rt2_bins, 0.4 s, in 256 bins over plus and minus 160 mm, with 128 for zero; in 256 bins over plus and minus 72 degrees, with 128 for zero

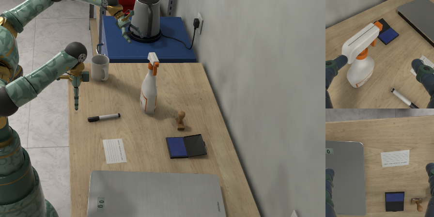R 313 -293 318, 0 0 -100, 0 100 0, 83, tips 0 -50 96, 0 49 97. L 548 50 325, 55 -64 -54, -71 -70 10, 61, tips 0 36 96, 0 -36 97. Camera 283 -1509 1314, 20 74 -64, 98 -16 11

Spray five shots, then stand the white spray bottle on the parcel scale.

0 128 128 128 128 128 128 0 128 128 128 128 128 128 161 141 117 119 109 115 67 128 128 128 128 128 128
